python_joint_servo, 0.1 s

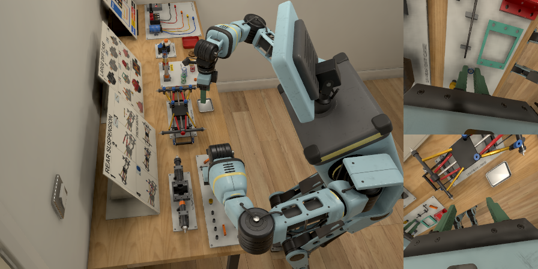R joints 145 65 -99 114 -76 98 -112, 449 -332 174, 1 0 -100, -33 -95 0, 70. L joints 119 19 -96 106 -94 85 -3, 447 32 15, 0 0 -100, -100 -1 0, 15. Torso joints 345. Base. Camera 604 795 1147, -8 -68 -73, -99 12 0
right.servo_j([2.534, 1.143, -1.720, 1.996, -1.325, 1.705, -1.953])
right.gripper.move(0.070)
left.servo_j([2.079, 0.339, -1.668, 1.843, -1.638, 1.477, -0.055])
left.gripper.move(0.015)
torso.move(0.345)
base.move(0.000, 0.000, 0.000)

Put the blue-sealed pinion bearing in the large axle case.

left.servo_j([2.102, 0.342, -1.647, 1.843, -1.609, 1.499, -0.060])
left.gripper.move(0.010)
